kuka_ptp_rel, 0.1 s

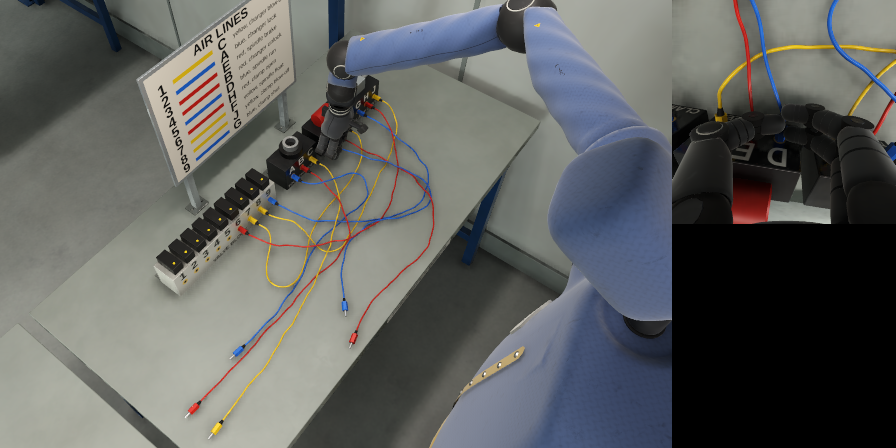R joints 83 45 -112 74 -58 -3 21, 878 -473 889, 12 -4 -99, -16 99 -6, 0, tips 0 -10 158, 15 6 159, -15 11 162. Torso joints 900. Base. Camera 125 411 2230, 36 -42 -83, -76 -65 0

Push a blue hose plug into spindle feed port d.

PTP_REL {A1 0.00, A2 0.48, A3 0.05, A4 0.76, A5 -0.01, A6 -0.33, A7 0.16}
